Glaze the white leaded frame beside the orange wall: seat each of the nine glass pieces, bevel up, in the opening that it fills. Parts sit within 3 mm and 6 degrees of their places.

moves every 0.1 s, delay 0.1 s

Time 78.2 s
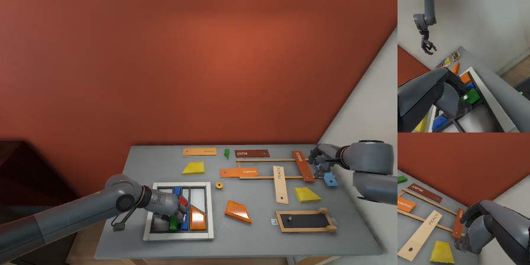C545 R601631342500600500524500597037t517520623i526573624m506573624r487540567e624534248 L477661311516599501401516500020t517473624i525436625m506436625r486457556e383590257

Lt500502500i500497500m500497500
Lt500504500i500496500m500496500r500502504
L500498500t500502500i500499500m500498500r500503506
L500492500t500506500i501494500m500494499r500502507
L501486500500499500500t500511500i501489500m500489499r500501506
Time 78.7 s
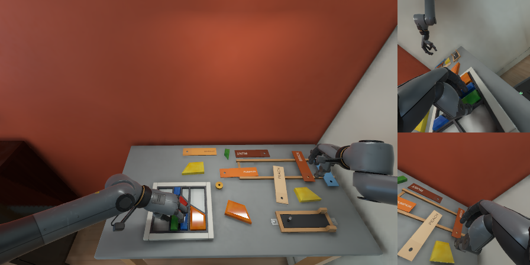C545 R601631342500600500524500597037t517520623i526573624m506573624r487540567e624534248 L477660311516599501401516500028t517476624i526431625m506431625r487459561e383590257

L508479501500495500500t500516500i501484500m500485500r500500504
L518477502500489501500t500517500i502483500m500483500
L531484504499482503500t500512500r500500501
L543492505499475504500r500500501
L552496507499469504500e551563485
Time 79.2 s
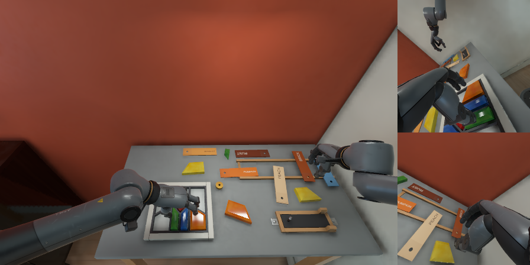C544 R601631342500600500524500597037t517520623i526573624m506573624r487540567e624534248 L485652312514599502402514484067t517495624i527411625m506411625r487460566e385592257

L557498508498465504500
L559499509497464504500
L559500509497464504500
L558505508497465503500
L554511507497468503500e569512510
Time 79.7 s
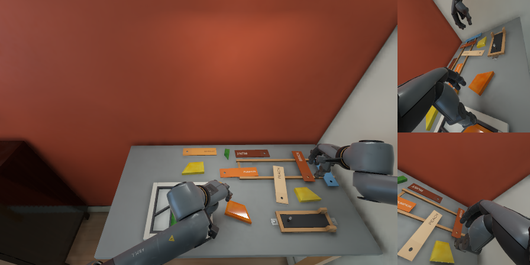C544 R601631342500600500524500597037t517520623i526573624m506573624r487540567e624534248 L514651317504600503430505429071t517497624i528409625m506409624r487460567e421621251

L543513505498475502500e546501521
L530512504499483501500e528497520
L515508501499491500500e515497511
L505503500
hold
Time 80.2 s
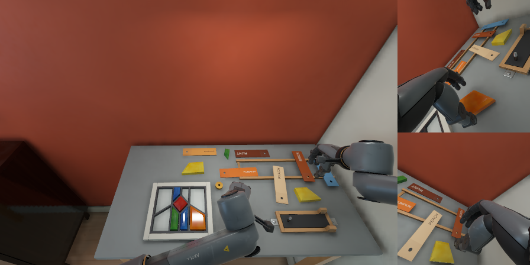C545 R601632342500600500524500597037t517520623i526573624m506573624r487540567e624534248 L533657319500600500465500406071t517497624i528409625m506409624r487460567e445624258

hold
L500509500t500499500i500502500m500502500e495499507
L500517501500500501500t500496500i500504500m500505500e491497512
L499519502i500504500e494497509
L500516501t500496500i500504500m500505500
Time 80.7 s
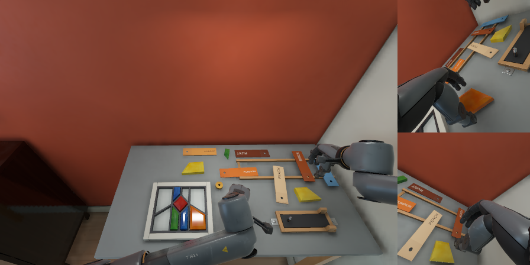C545 R601631342500600500524500597037t517520623i526573624m506573624r487540567e624534248 L533661320499600500465500406066t517495624i527412625m506413624r487460567e443623261

L499511500t500496500i500505500m500505500
L500505500t500496500i500505500m500505500
Lt500496500i500505500m500505500
Lt500496500i500505500m500505500
Lt500496500i500505500m500505500
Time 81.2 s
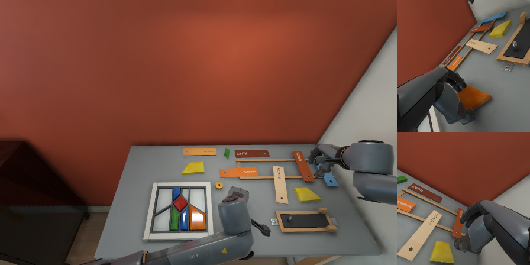C544 R601632342500600500524500597037t517520623i526573624m506573624r487540567e624534248 L533665320499600500464500407055t517490624i527418625m506419625r487460567e443623262

Lt500496500i500505500m500502500
Lt500500499i500501500
Lt500494499i500502499m500503499r500500499
Lt501488499i500504499m500505499r500500497
Lt501484498i500506499m500507498
Lt501486499r500500497
L500493500t501485498i499508499m500508498r500500497
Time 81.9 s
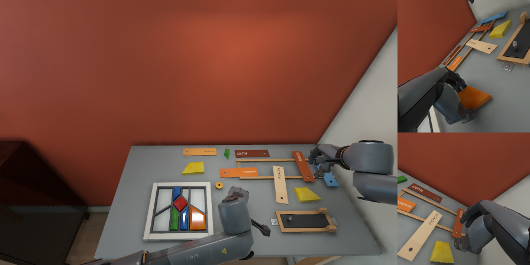C545 R601632342500600500524500597037t517520623i526573624m506573624r487540567e624534248 L533665320499600500465500407048t517487623i526422624m506422624r487460565e443623261

L498486500501501500500r500500497
L491479501501505500500r500500497
L481475503501509499500r500500497
L468476506501516499500
L456480508501522499500r500499498e444486508
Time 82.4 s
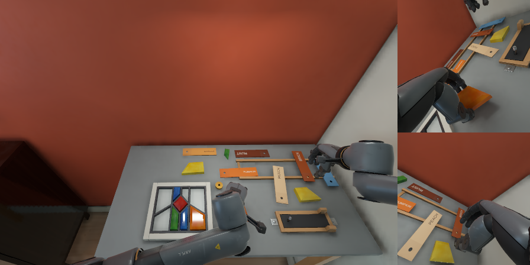C545 R601632342500600500524500597037t517520623i526573624m506573624r487540567e624534248 L529657321500600501458501409048t517487623i526422624m506422624r487460560e437622262

L448484509502526498500e433477508
L444489509502528498500
L442495509501529498500r500499499
L443498510501530498500
L445502510501528498500
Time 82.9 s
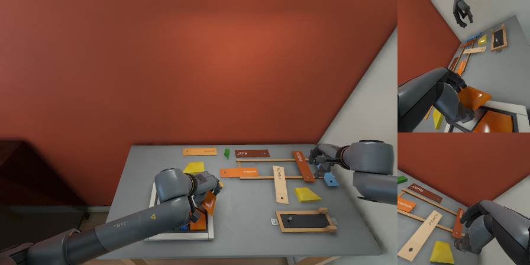C545 R601631342500600500524500597037t517520623i526573624m506573624r487540567e624534248 L502650325504600503420505440048t517487623i526422624m506422624r487458558e403608266

L447505510501527497500
L447509511500526497500
L448512511500524498500
L458512509500520498500
L470512507499515499500
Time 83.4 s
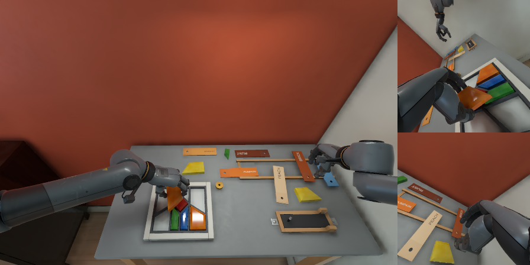C545 R601631342500600500524500597037t517520623i526573624m506573624r487540567e624534248 L474654330509600502401510486048t517487623i526422624m506423624r487458557e384580271

L483508504499509499500
L493503501
hold
hold
L501503499501499502500
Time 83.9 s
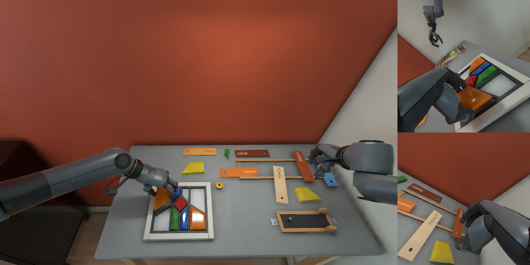C545 R601631342500600500524500597037t517520623i526573624m506573624r487540567e624534248 L465657332512599499401512501048t517487623i526422624m506423624r487458557e384579272

L501506498
L501507498
L500507499500500501500
L500505499
L500503500
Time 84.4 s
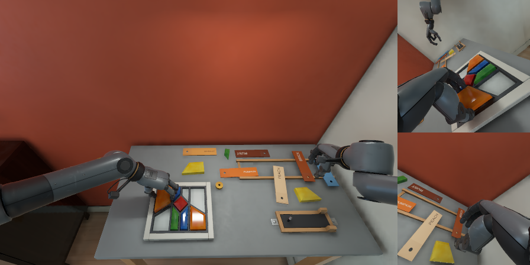C545 R601631342500600500524500597037t517520623i526573624m506573624r487540567e624534248 L466660331510600500400510500048t517487623i526422624m506423624r487458557e385580272

hold
hold
hold
R501507498500498500500t500494500i501507500m500506500 Lt500493500i500504500m500504500
R502515496500495500500t500489500i501512500m500512500 Lt500501500i500501500m500501500
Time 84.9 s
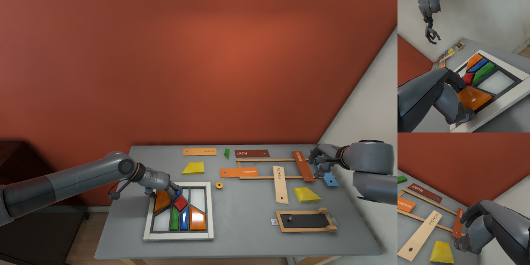C545 R601631342500600500524500597037t517520623i526573624m506573624r487540567e624534248 L466661331509600500400509500048t517487623i526422624m506423624r487458557e385581272

R503526494500491500500t500484500i502516500m500516500 Li500499500m500499500
R504535491500487500500 L500498500t500501500i500498500m500498500
R505540489500486500500 L500497500t500501500i500497500m500497500
R504539489500486501500 L500495500t500503500i500495500m500494500r500501503
R503532491500489501500 L499490500r500501505
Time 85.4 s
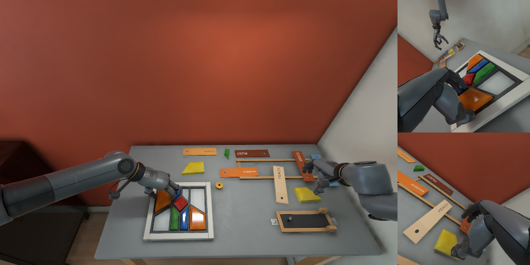C545 R603649337501600500503500600070t516504623i528590624m506590624r487540567e625539251 L466660331509600500400509500053t517489623i527420625m506420625r487458557e385581272

R503522493500492500500 L500485500i500497500r500502506
R501510497 L501481504r500501506
R500502499 L503478510500500501500
L505473519500500503500r500500503
L508469525500500504500
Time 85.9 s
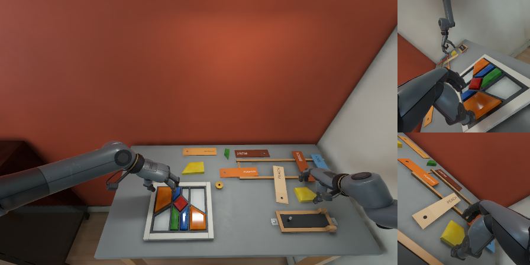C544 R603657335500600500493500600071t516503623i528590624m506590624r487540567e626547251 L467651334508600500400508500059t517491623i527416625m506416625r487460565e384577273

L509465528499500504500
L509463528499500504500
L507468523500500504500
R500500500 L505478515500500503500
L502489507
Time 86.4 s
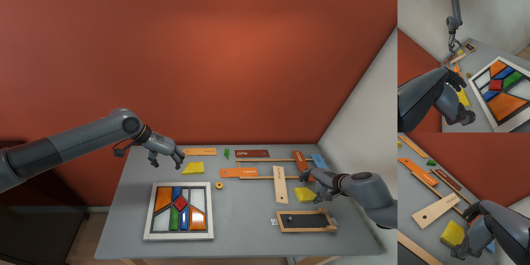C545 R603657335500600500493500600071t516503623i528590624m506590624r487540567e625547251 L470634347501600500400501500059t516491623i527416625m506416625r487460566e389573284

hold
hold
R500507501t500504500i500496500m500497500
R500515502t500506500i499493500m500495500
R500518501500499501500t500506500m500495500
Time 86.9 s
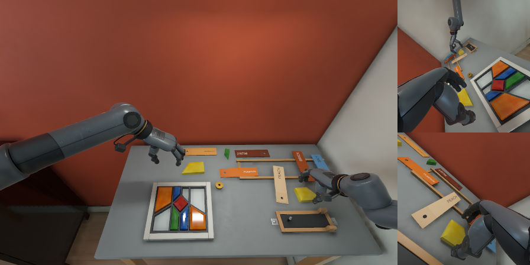C544 R604659336501600500493500600067t516505623i527588624m506589624r487540567e626548252 L471631349500600500400500500059t516491623i527416625m506416625r487460566e390572286

R500516501t500505500i499494500m500495500
R500510500t500505500i499494500m500495500
R500504500t500504500m500495500 L500500500
Rt500504500i500495500m500495500
Rt500499500i500495500m500495500
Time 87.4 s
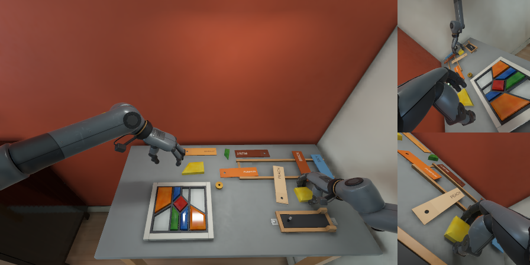C544 R604665336500600500493500600052t517512623i527579624m506582625r487540567e625554252 L471631349500600500400500500059t516491623i527416625m506416625r487460566e390572286

Ri500500501m500495500
Rt501501500m500499500
Rt501509500i500499500m500499500r500500499
Rt501515499i500494499m500497499r500500497
Rt501516499i499493499m500494499
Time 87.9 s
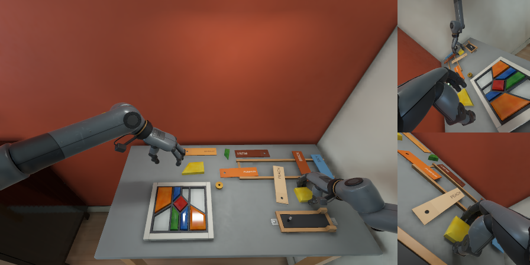C544 R604665336500600500493500600049t517512624i526578625m506578625r487541566e625554252 L471631349500600500400500500059t516491623i527416625m506416625r487460566e390572286

Rm500493498r500500497
Rt501515498i499491499m500492498r500500497
R500494500r500500497
R498487499r500500497
R491479499500498500500
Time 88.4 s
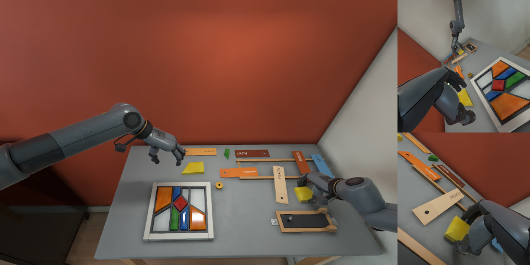C545 R603663336500600500492500600048t517514624i526578625m506578624r487541561e625554252 L471631349500600500400500500059t516491623i527416625m506416625r487460566e390572285

R482474498500494500500r500501497
R468475497500490500500
R456479496500486500500e496481509
R449486495500483500500r500501498
R445492494500482500500
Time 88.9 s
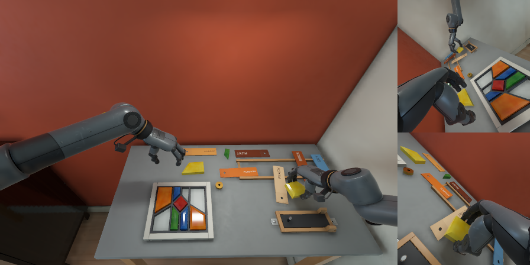C544 R587651335500600501475499597048t517514624i526578625m506578624r487542558e625543253 L471631349500600500400500500059t516491623i527416625m506416625r487460566e390572286

R443498493500482500500
R443499494500482500500
R443499494499482500500
R443499495500481500500
R442500494500481500500e481499536
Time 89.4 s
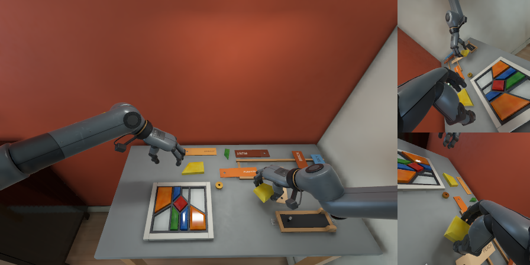C545 R556651331500600500444500583048t517514624i526578625m506578624r486542556e620543266 L471631349500600500400500500059t516491623i527416625m506416625r487460566e390572286

R443499494500482500500
R444498495500482500500
R444498494500482500500
R445495494500483500500
R449493494500484501500
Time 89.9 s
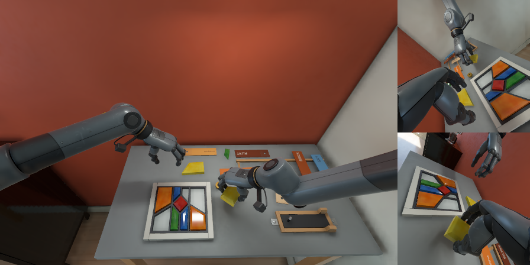C545 R529651329501600500421500561048t517514624i526578625m506578624r486542556e607543286 L471632349500600500400500500059t516491623i527416625m506416625r487460566e390572286

R461493496500487501500
R474495497500491500500
R487496498500496500500
hold
R500499500
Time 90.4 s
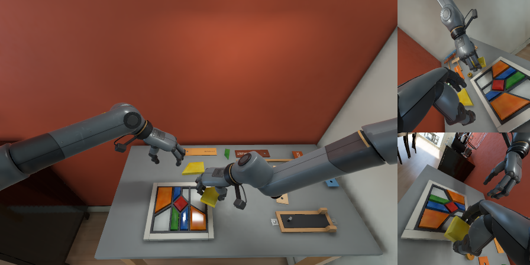C545 R510648326501600500410501544048t517514624i526578625m506578624r486542556e595540296 L471632349500600500400500500059t516491623i527416625m506416625r487460566e390572285

hold
Rt500515498 B500500501
B500500510
B500500527
L499500499 B500500546
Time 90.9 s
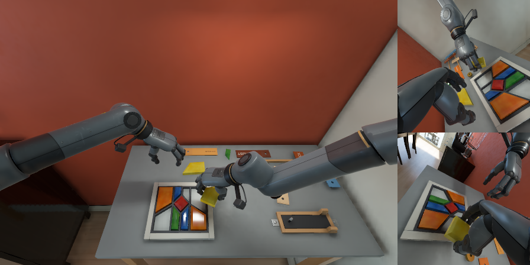C545 R510648327500600500410500544048t516514624i526578625m506578624r486542556e595541295 L471631349500600500400500500059t516491623i527416625m506416625r487460566e390572286

L497500499 B500500559
R497499500 B500500563
B500500559
B500500548
B500500533
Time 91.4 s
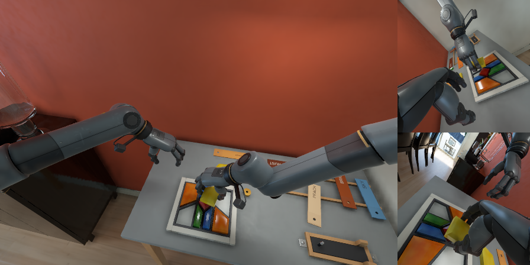C545 R510648327501600500410500544048t516514624i526578625m506578624r486542556e597541294 L471632349500600500400500500059t516491623i527416625m506416625r487460566e392572287

B500500514
R502500499 L502500500
hold
R501499500
L500499500
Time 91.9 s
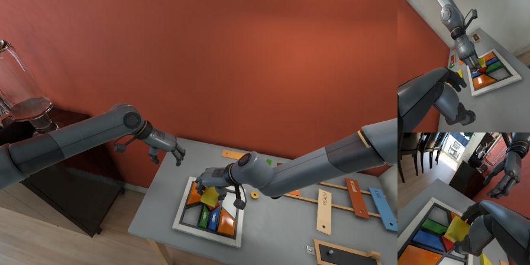C545 R510648327500600500410500544048t516514624i526578625m506578624r486542556e594541296 L471632349500600500400500500059t516491623i527416625m506416625r487460566e390572285

hold
hold
Rt502515498
hold
hold
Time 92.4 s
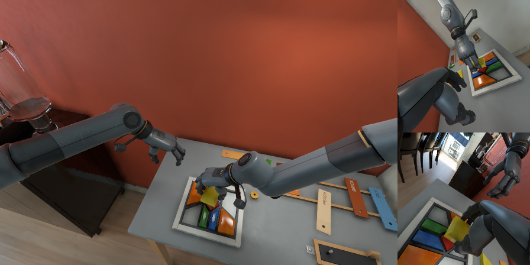C545 R510648327500600500410500544048t516514624i526578625m506578624r486542556e595541296 L471631349500600500400500500059t516491623i527416625m506416625r487460566e390572285

R493503495499498499500
R484507490499495497500
R472513484498491495500
R464516480498488494500
R467515481498490495500
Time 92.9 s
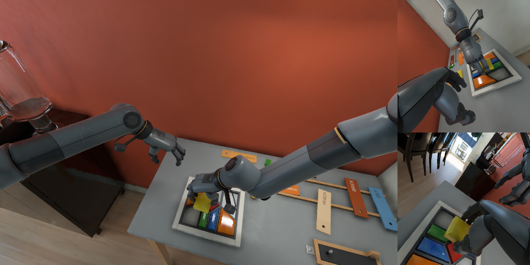C544 R503651323504600498407505537048t516514624i526578625m506578624r486542556e586541301 L471631349500600500400500500059t516491623i527416625m506416625r487460566e390572286

R477512486499493496500
R489506492
R498501497500499499500
hold
L501500500
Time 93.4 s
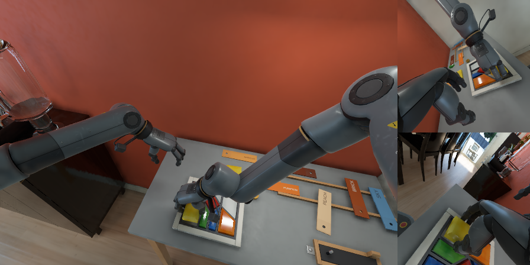C545 R493657316511599497404511526048t516514624i526578625m506578624r486542556e571541307 L471631349500600500400500500059t516491623i527416625m506416625r487460566e390572286

R499500500
R498503500499500500500
R497506499498501500500
R498507499
R499507500
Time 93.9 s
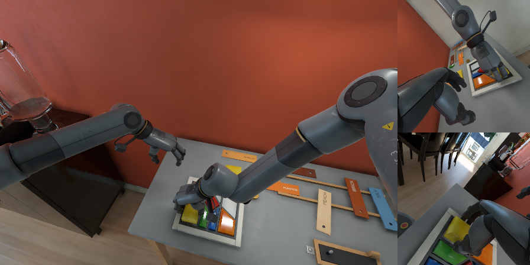C545 R492659316511599495404512526048t516514624i526578625m506578624r486542556e570542307 L471631349500600500400500500059t516491623i527416625m506416625r487460566e390572286

R500505500 L499500500
R500503499
hold
L500499499
hold
hold
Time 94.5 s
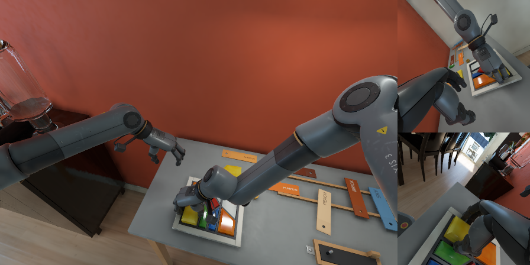C545 R492661316511599495404512526048t516514624i526578625m506578624r486542556e570545307 L471631349500600500400500500059t516491623i527416625m506416625r487460566e390572285

Rt502512499i500494499m500494499
R500499500t501504500i500498500m500498500
Rt500499500i500501500m500501500
Rt499499500i500501500m500501500
R500499500t499498500i500502500m500502500
Rt500498500i500502500m500502500
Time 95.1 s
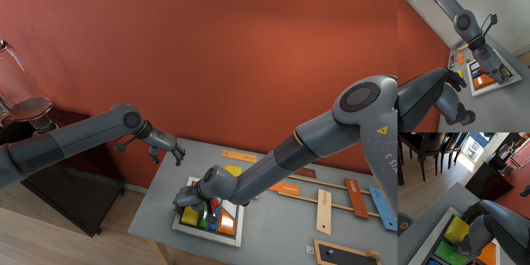C545 R492661316511599495404512527050t517512624i526579625m506579625r486542556e570545307 L471631349500600500400500500059t516491623i527416625m506416625r487460566e390572285

Rt500496500i501506500m500505500r500499504
Rt501502500i500498500m500498500r500498510
R500494500t501506500i500495500m500495500
R501487500i500496500m500495500
R507480504t500505500i500496500m500496500
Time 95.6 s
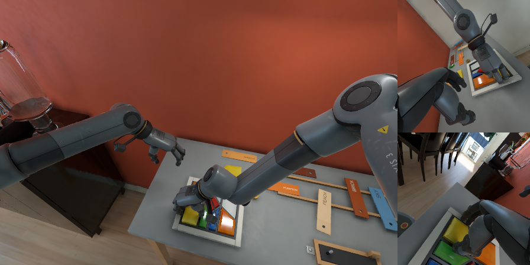C545 R492660316511599495404512527051t517512624i527579625m506579625r487540565e570544307 L471631349500600500400500500059t516491623i527416625m506416625r487460566e390572285

R514477509500501500500t500502500m500498500
R527482518501503501500t500499500i500498500 L501500500
R539491525501503502500t500502500i500498500m500498500
R547497530500504502500i500500499m500500499
R551499534500504502500t500502500m500501500
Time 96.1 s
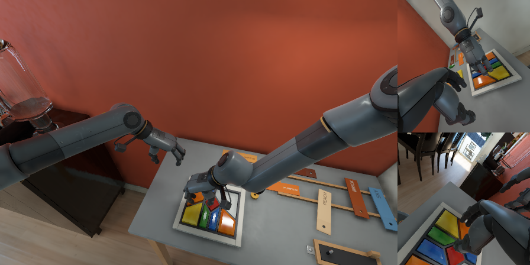C544 R504651324509599496405510530043t517516624i526576625m506575625r487540566e580535303 L471631349500600500400500500059t516491623i527416625m506416625r487460566e391572286

R551500535501504502500i500501500m500501500
R551501534501505501500
R551500535501505501500
R551500535501504502500
R551500535501504502500
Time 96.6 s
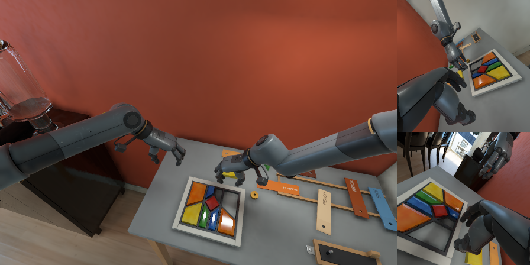C544 R531651342506600497408507538042t517518624i526576625m506576625r487540566e596537295 L471631349500600500400500500059t516491623i527416625m506416625r487460566e390572286

R552500534501505502500e514513491
R551500535501505502500e510515494
R551501535502504501500e509519494
R549505533502504501500
R547511531501504501500
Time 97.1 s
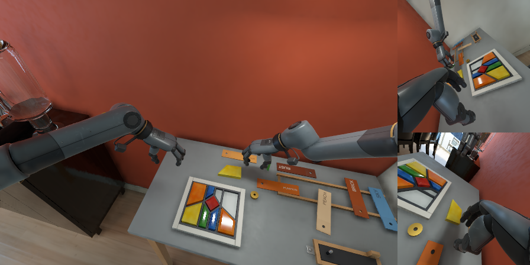C544 R559651361502600499411502545042t517518624i526576625m506576625r487540566e602545291 L471631349500600500400500500059t516491623i527416625m506416625r487460566e390572286

R537514525501503501500
R526513518501503501500
R514508510
hold
hold
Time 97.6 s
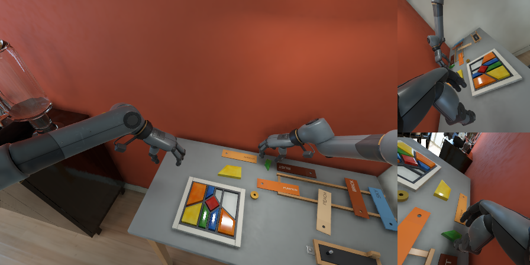C545 R577656372499600499413500550042t517518624i526576625m506576625r487540566e599558293 L471631349500600500400500500059t516491623i527416625m506416625r487460566e390572285

R500499500
hold
R500501500t500502500i500498500m500498500 L500500500
R500507500t500505500i500495500m500495500
R501514500500498499500t500505500i500495500
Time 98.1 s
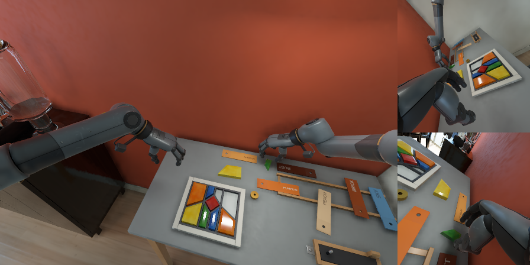C545 R577657373500600500413500550042t517518624i526576625m506576625r487540566e599558293 L471631349500600500400500500059t516491623i527416625m506416625r487460566e390572286

R501516500t500505500i500495500m500495500
R501516499t500505500i499495500m500495500
R500511500501500500500t500505500i499495500m500495500
R500506500t500505500i499495500m500495500
Rt500505500i499494500m500495500
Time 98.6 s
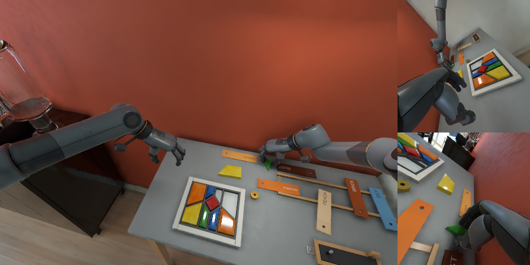C545 R577664373500600500412500548026t517526624i525568625m506568625r487540566e597565293 L471631349500600500400500500059t516491623i527416625m506416625r487460566e390572285

R500501499t500505500i499494500m500495500
Rt500502499i500499499m500499499
Rt501508498i500497499m500498499r500500499
Rt501513496i500495498m500496498r500500497
Rt501515496i499493498m500494498
Rr500500497
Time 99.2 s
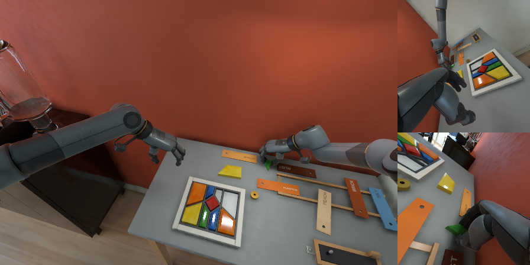C545 R578665373501600500412500548019t517529624i525564625m506564624r487540565e597566293 L471631349500600500400500500059t516491623i527416625m506416625r487460566e390572286

Ri499492498m500493497r500500497
Rt502514496
R500495500r500500497
R500488500
R495480497500499500500r500501497
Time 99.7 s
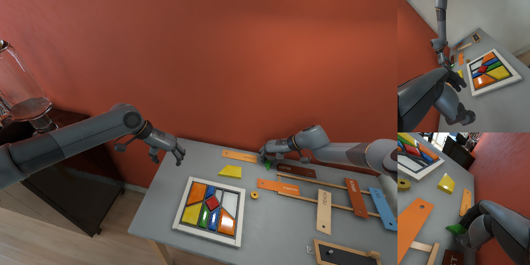C545 R577664373501600500412500548018t517530623i525564625m506564624r487540561e597565293 L471631349500600500400500500059t516491623i527416625m506416625r487460566e390572285

R487475492
R475475484500497500500
R465478478500496500500r500501498
R457483473499495500500
R454488471499494501500
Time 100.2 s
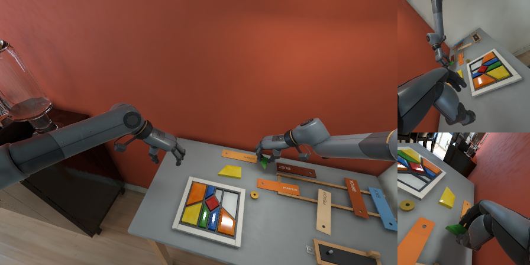C545 R567653367501600501411500545018t517530623i525564625m506564624r487542557e603551291 L471631349500600500400500500059t516491623i527416625m506416625r487460566e390572286

R452494470500494501500
R452498470500494500500
R452502470500494500500
R452506470499494500500
R454510471499494501500
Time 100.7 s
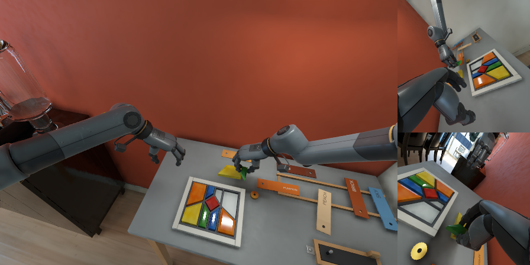C545 R541650351501600501406500535018t517530623i525564625m506564624r486542556e602544291 L471631349500600500400500500059t516491623i527416625m506416625r487460566e390572286

R456513472500495501500
R465514477500496501500
R475512485500497500500
R488507492
R496503497
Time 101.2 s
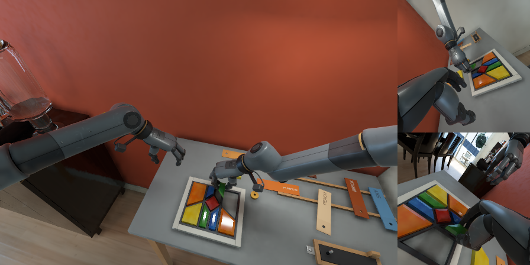C545 R521656338500600500404500527018t517530623i525564625m506564624r486542556e596548296 L471631349500600500400500500059t516491623i527416625m506416625r487460566e390572286

hold
hold
R500502500
R498504499501499500500
R498505499
